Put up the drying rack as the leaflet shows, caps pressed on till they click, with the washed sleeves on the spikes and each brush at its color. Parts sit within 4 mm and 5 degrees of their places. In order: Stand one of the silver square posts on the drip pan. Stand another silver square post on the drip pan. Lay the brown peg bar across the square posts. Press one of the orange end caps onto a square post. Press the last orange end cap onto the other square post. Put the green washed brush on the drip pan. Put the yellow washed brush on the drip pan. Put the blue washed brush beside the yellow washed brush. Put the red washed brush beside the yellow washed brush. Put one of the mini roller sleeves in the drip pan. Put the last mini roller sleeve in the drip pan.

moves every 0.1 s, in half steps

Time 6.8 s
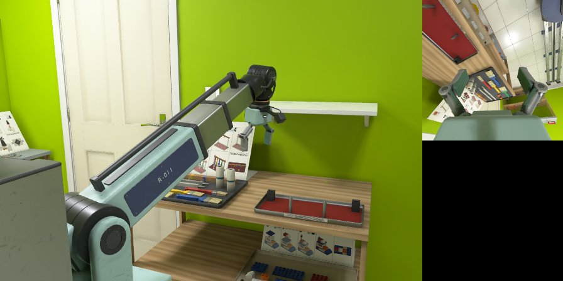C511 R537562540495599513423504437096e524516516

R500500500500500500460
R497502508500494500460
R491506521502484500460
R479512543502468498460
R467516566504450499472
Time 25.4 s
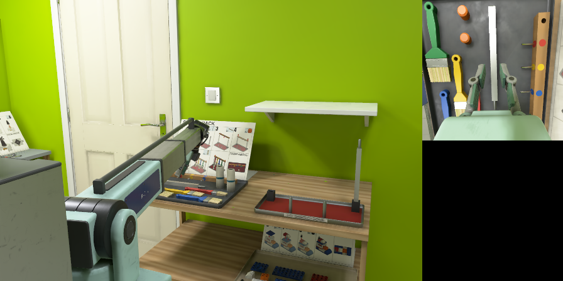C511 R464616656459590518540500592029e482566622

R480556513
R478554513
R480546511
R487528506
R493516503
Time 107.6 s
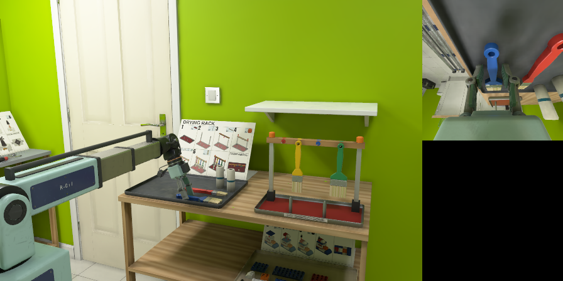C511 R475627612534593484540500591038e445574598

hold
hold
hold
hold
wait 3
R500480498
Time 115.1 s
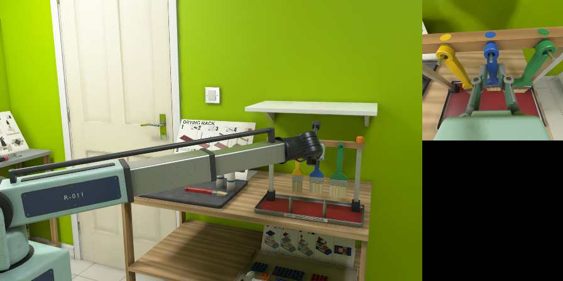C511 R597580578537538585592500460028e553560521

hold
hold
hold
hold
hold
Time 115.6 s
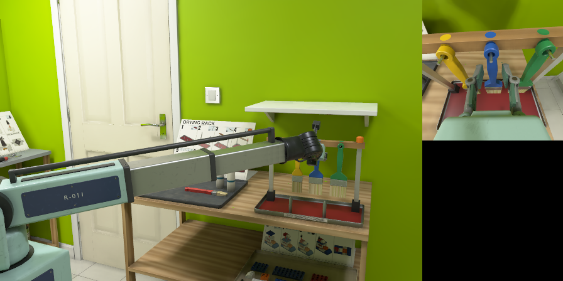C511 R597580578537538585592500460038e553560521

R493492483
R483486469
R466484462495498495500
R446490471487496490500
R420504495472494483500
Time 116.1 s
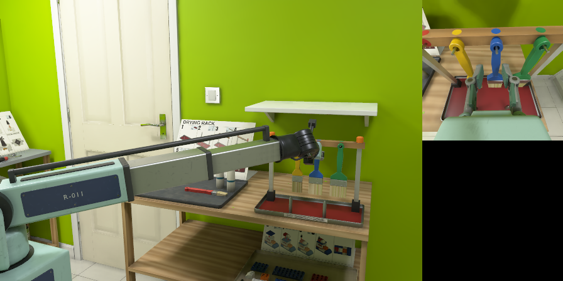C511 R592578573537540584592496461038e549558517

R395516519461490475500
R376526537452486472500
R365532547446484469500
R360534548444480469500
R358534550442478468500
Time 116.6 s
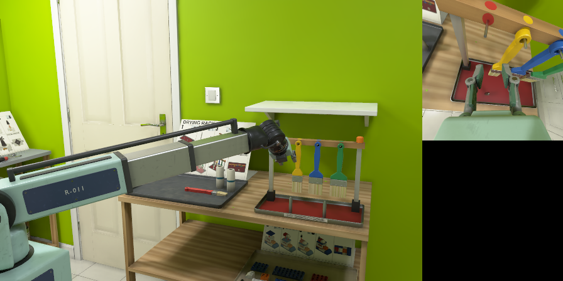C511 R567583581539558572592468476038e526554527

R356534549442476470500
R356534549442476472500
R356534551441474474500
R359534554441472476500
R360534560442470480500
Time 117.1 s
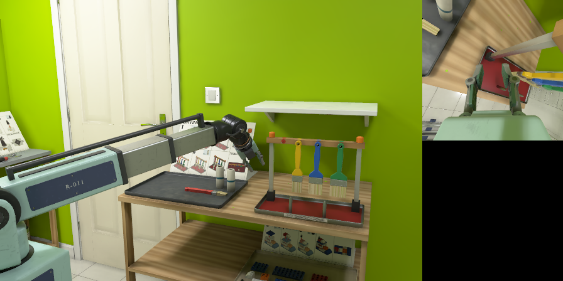C511 R540590591540575552585449509038e500551544

R364534565442468482500
R367534571442466484500
R370534576440466484500
R375534583441466486500
R378534587441464488500
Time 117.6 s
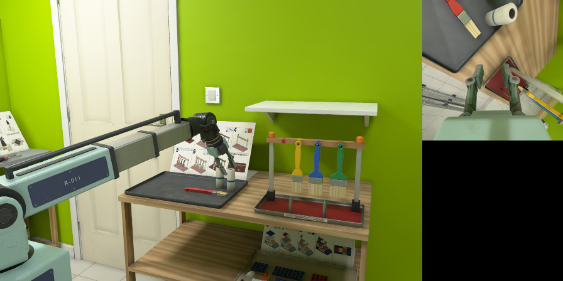C511 R514597606540587528573451547038e478551568

R382534592442464493500
R381534594442464495500
R381536596442462497500
R383536594441462499500
R386534593443462503500
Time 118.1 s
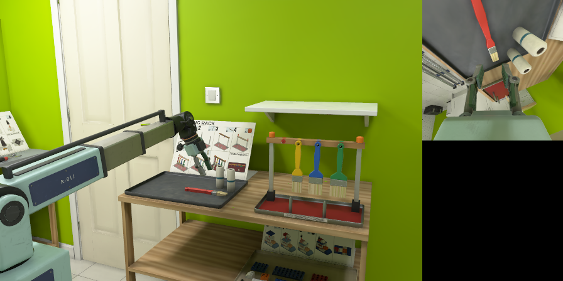C511 R492604624539592503556474579038e459554597

R392534590446466505500
R411538575455470505500
R434546556463476504500
R466550533475484504500
R490548514
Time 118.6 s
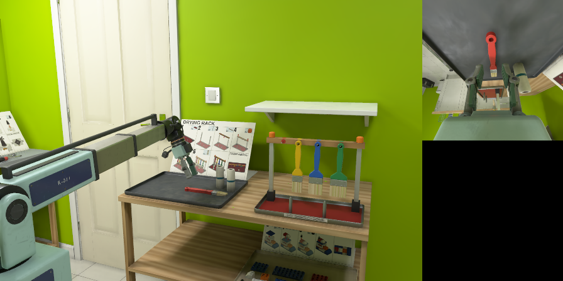C511 R477612636538591485541498591038e446561621

R502534502
R504520499
R502508500
hold
hold
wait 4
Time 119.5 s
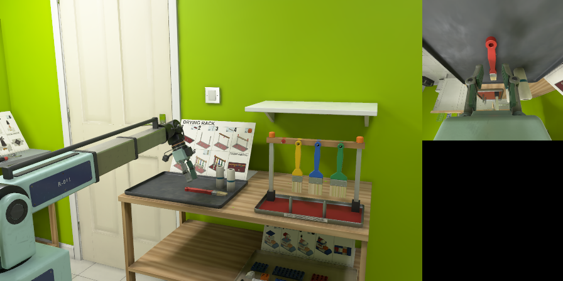C511 R478615636537591484541500591038e447565623

R505514497
R509530493
R516546490
R520554489
R520552489
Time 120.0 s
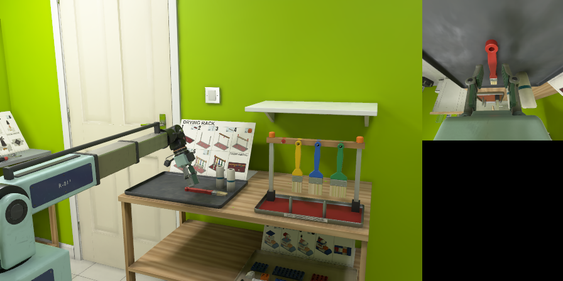C511 R480622635537591484541500591038e449569622

R518544491
R513528494
hold
hold
R500502500500500500470
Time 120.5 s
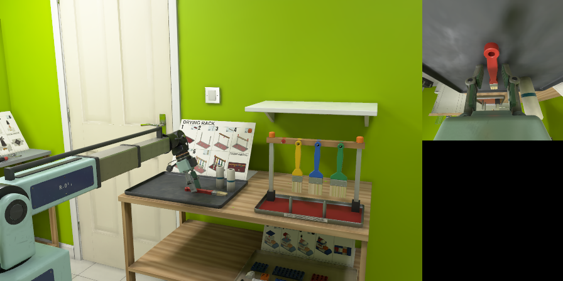C511 R482627634537591484541500591038e451575621

hold
hold
hold
hold
hold
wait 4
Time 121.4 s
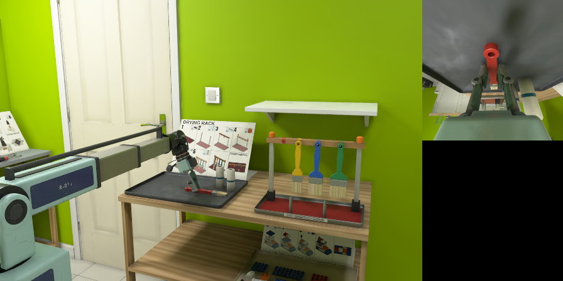C511 R482627634537591484541500591020e451575621

R500480500506502499500
R500456500512506498500
R505424497523514498500
R511402494531520497500
R520394487537526496500
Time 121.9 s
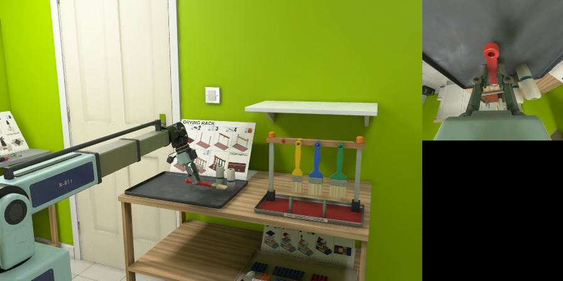C511 R483616634537592492547489587020e451566617

R532398481541528497500
R541410472543530497500
R552422466545530499500
R557436461544530501500
R564448456544530503500
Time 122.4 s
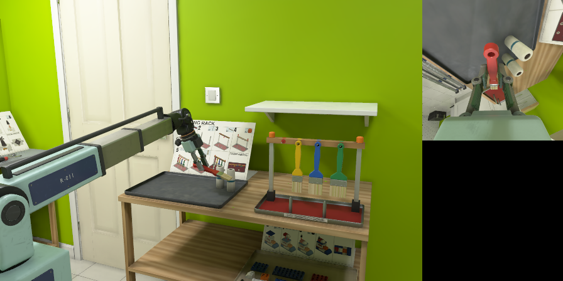C511 R492599628538592511563465570020e457551602

R569460450546530503500
R574468447546528505500
R578474446546528505500
R580478444545528507500
R580480444545528509500
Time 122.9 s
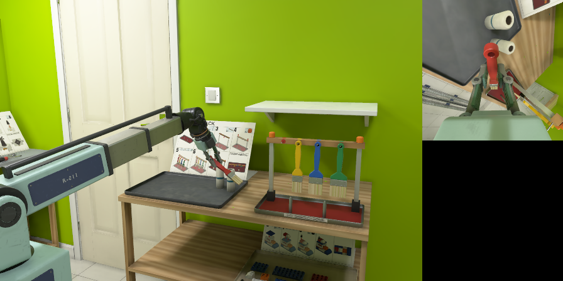C511 R506594618539587531576451543020e468548582

R580478442545528511500
R580478442544528513500
R582478443544526513500
R582480443544526515500
R582480443546524516500
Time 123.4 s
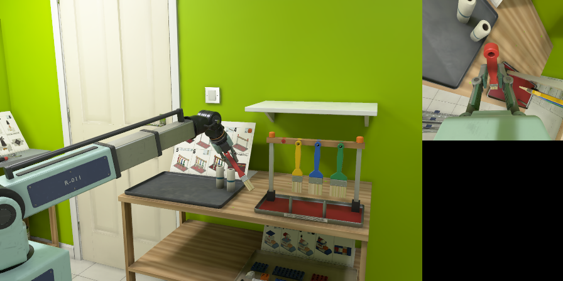C511 R522589607538578549585450513020e481549563

R580480444546524518500
R580480444546524518500
R580478442545522520500
R580478442545520522500
R580478442545520522500
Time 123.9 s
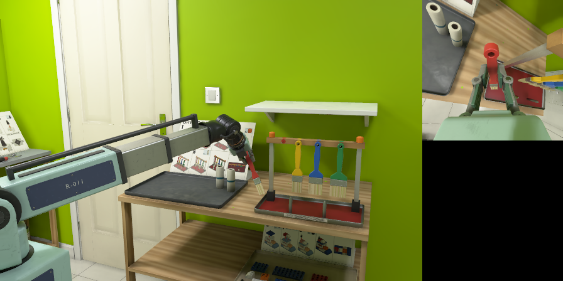C511 R537586596538565566591462486020e495552545

R582478443545520524500
R582478443545518524500
R583478441544516526500
R580480442542516525500
R576480444541514525500
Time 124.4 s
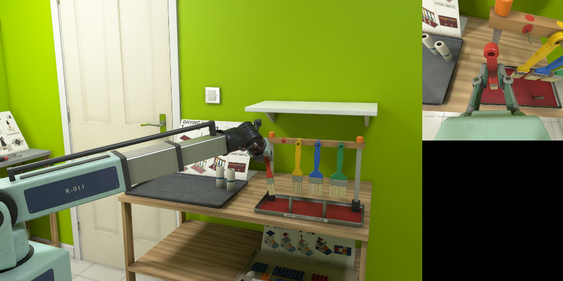C511 R553581585537550578593484467020e509555529

R566482454535512522500
R556484467529508519500
R542490489520506511500
R529496509
R518500515506502503500
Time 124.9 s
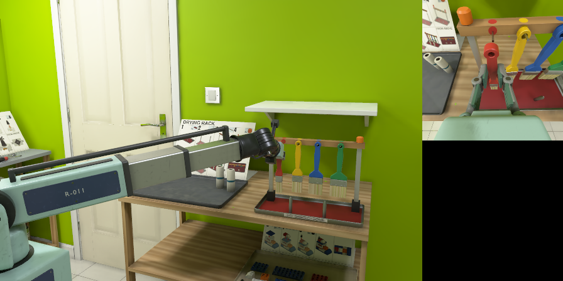C511 R562579581536540584592499461020e519558521

hold
hold
hold
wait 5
R504498503
R505498507
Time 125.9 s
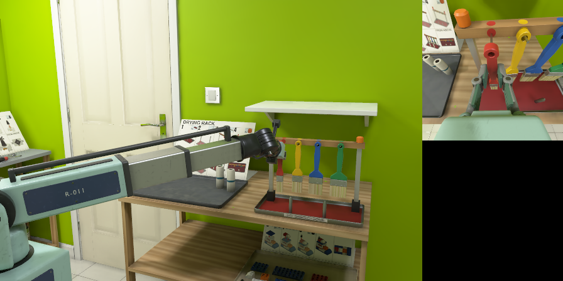C511 R563579582536540584592500461020e520559522

R506498513
R507500517
R509500520
R509500520
R510500524
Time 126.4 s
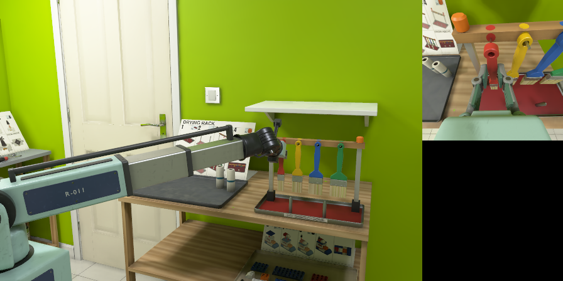C511 R565579585536540584592500461020e522559525

R510502526
R510502526
R510502524
R509500522
R507500517
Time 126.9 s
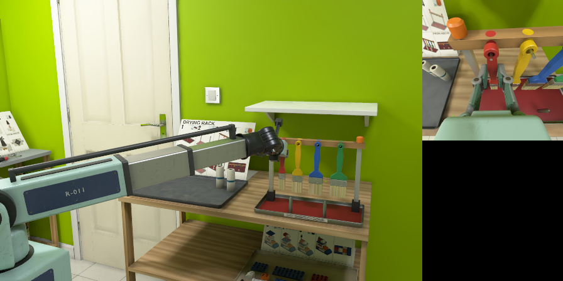C511 R567579590536540584592500461020e524559530

R504502511
R503504505
hold
R500504500
hold
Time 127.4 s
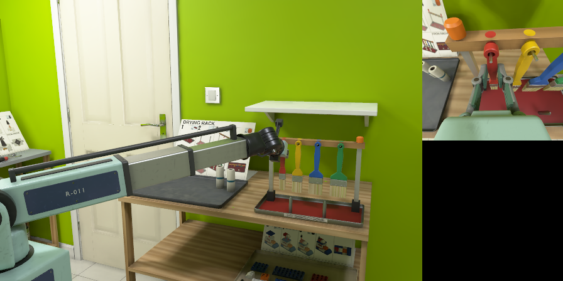C511 R567580591536540584592500461020e525559531

hold
hold
R500500500500500502518
hold
hold
hold
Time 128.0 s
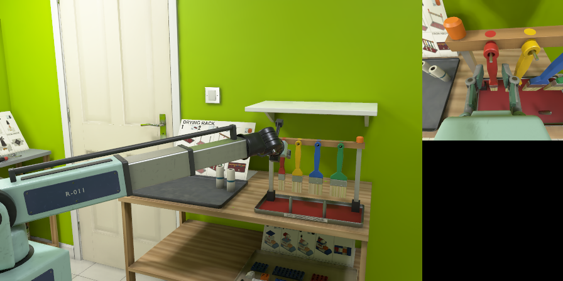C511 R567580591536541584592501461038e525559531

hold
hold
hold
R494492487
R486486473500500500516
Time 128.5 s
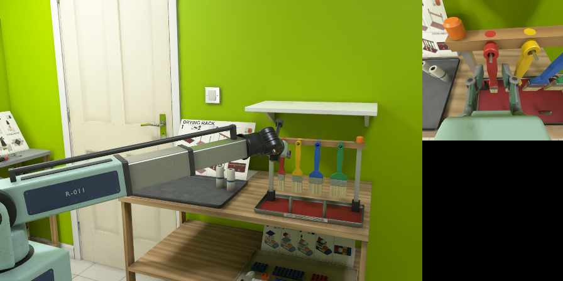C511 R567580591536541584592501461038e525559531

R475482466498500502500
R462484471493502503500
R447492499487504508500
R432502529480506513500
R418510557473508518500
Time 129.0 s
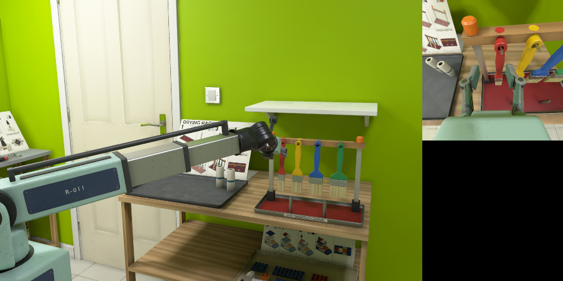C511 R559578588536546581591502459054e518554529

R405516574468510521500
R397518582464512522500
R392518588462514522500
R392518588462514522500
R392520588462516522500
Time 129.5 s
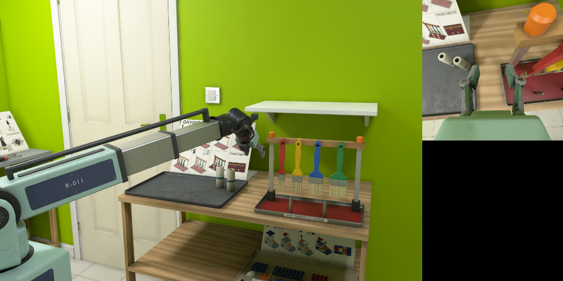C511 R540581603533568565587505452054e502547551

R392520588460516520500
R392520588460516520500
R400530589463516518500
R413544587467516517500
R438562579474512512500
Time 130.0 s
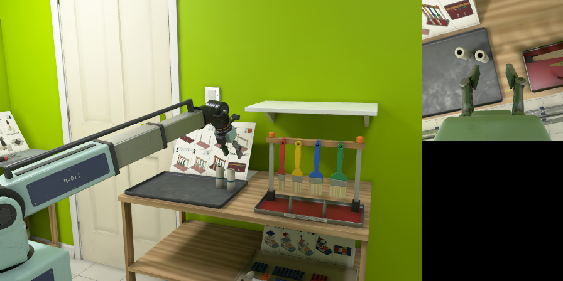C511 R520586620528586543581502442054e488542578

R465576567480508509500
R488572549
R503558533
R505536517
hold
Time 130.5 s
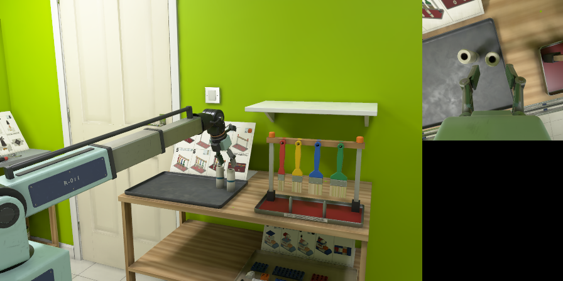C511 R517598630526590534579500439054e486550591

R502508502
hold
hold
hold
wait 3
R503514505
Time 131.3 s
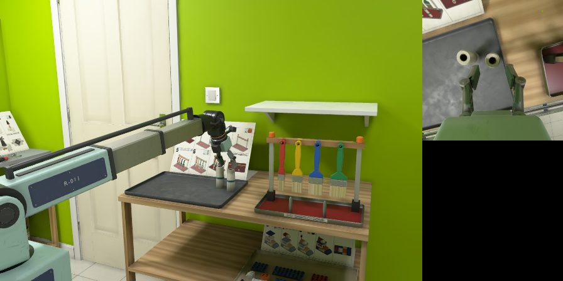C511 R517599630526590534579500439054e487551591

R508528511500502500500
R513544518
R517552521
R515550519
R514544516
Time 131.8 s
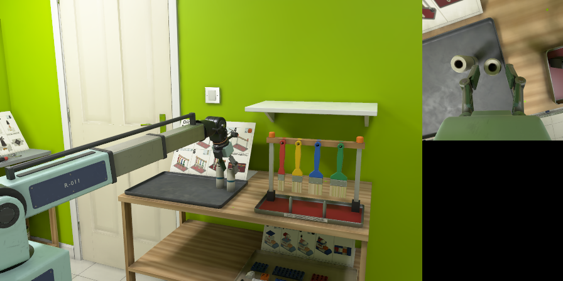C511 R519607633527590534578500438054e489558594

R509530510
hold
R502506502
R500502500500500500468
hold
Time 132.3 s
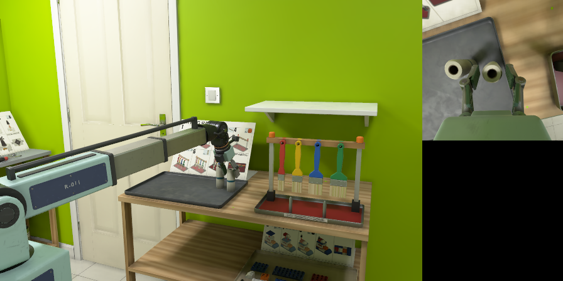C511 R520611635527590534578500438052e490561596

hold
R500500500
hold
hold
R500482500
R502462498
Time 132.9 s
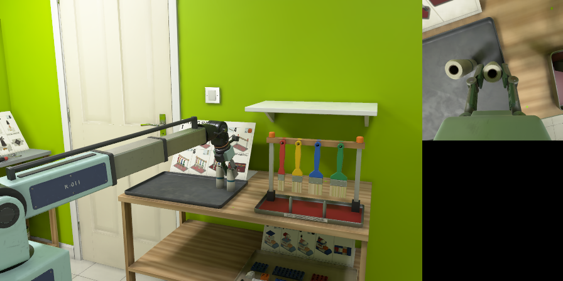C511 R520610635527590534578500438035e490561596

R509440485500502500500
R520428467500504500500
R537432437498508500500
R551442411500512502500
R564450391500516502500
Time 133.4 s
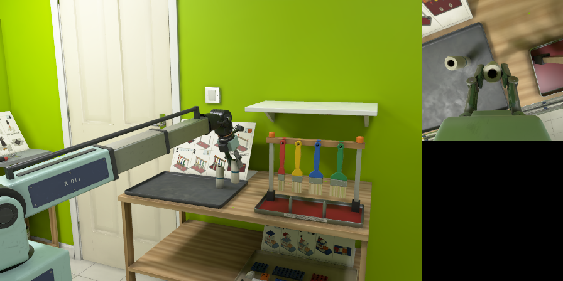C511 R526597625528590532576500435035e493550590

R570456380500518502500
R573456378498518500500
R573458376498518500500
R579462379498518500500
R585466380500518500500
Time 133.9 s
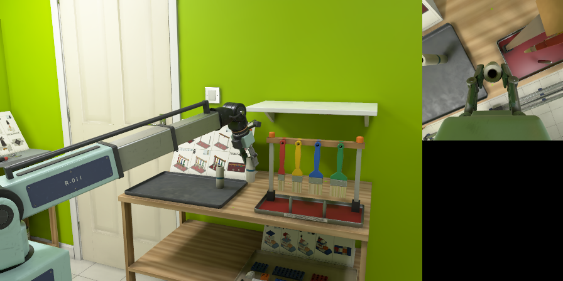C511 R540589601531591529567501426035e503543570

R592470385500518500500
R599476391500518500500
R608484398500518500500
R617490406498518500500
R624498413500518500500
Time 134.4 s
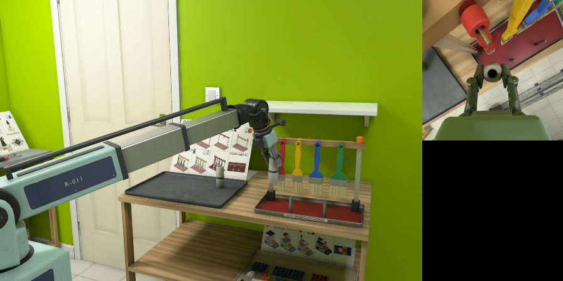C511 R560585581534591525558501419035e519539554

R627502419500516498500
R628506424500516498500
R630508426500516498500
R629508428500518498500
R623510431500518498500
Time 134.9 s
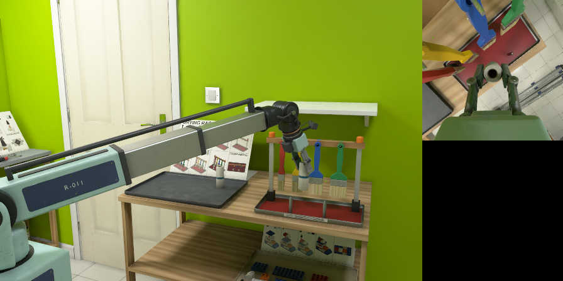C511 R585587566537590521549501413035e540539543

R607508439500514498500
R585510449500512498500
R556518469
R531526483
R513524492
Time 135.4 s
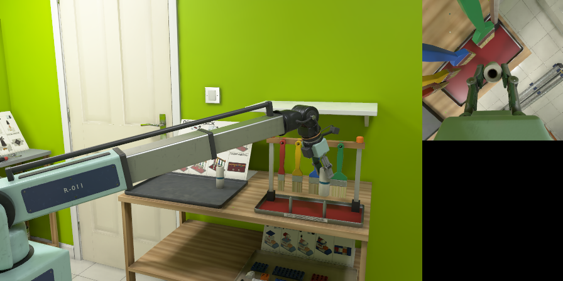C511 R599590558539590519543501410035e554542536

hold
hold
R500502500
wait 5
R502506502500500502500
R502510502498498502500
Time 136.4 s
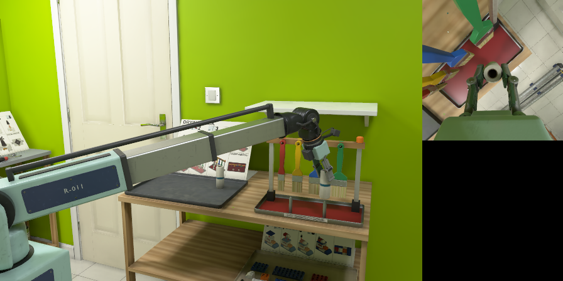C511 R599591558539590519543501410035e555544536

R502516502
R502520502
R500522500
R500524500
R500532500
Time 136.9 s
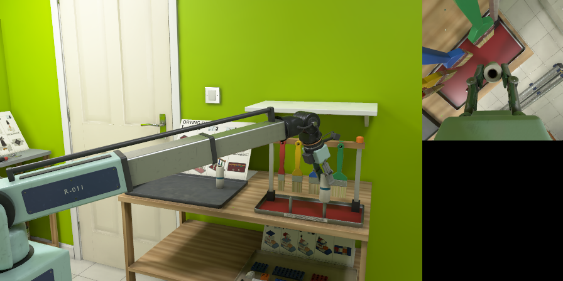C511 R599595558538591518544500410035e555547537

R500542500
R500552500
R500556500
R500552500
R500546500
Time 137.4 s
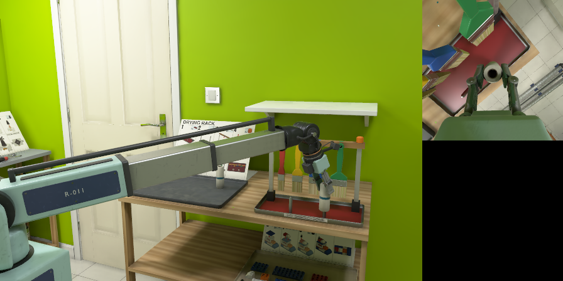C511 R599604558538591518544500410035e555555537

R500538500
R500528500
R500518500
R500512500
R500508500
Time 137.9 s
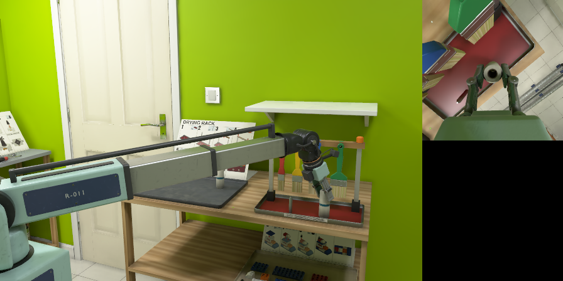C511 R599610558538591518544500410035e555560537

hold
hold
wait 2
R500502500500500500519
hold
R500500500
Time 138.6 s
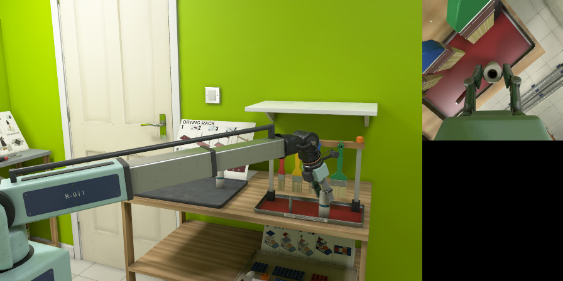C511 R599610558538591519544500410051e555561537

hold
hold
hold
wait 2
R492484497
R483464493
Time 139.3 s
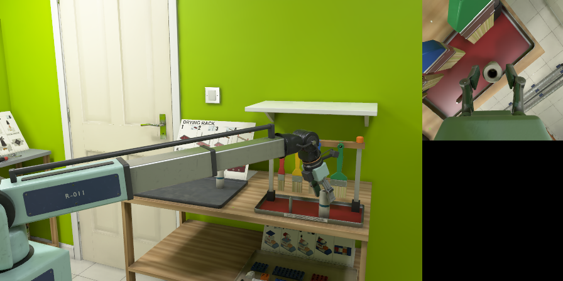C511 R599609558538591519544500410054e555560537

R463438494500498500500
R443424501500496500500
R418432521500492502500
R396448542500488502500
R383470560500486502500
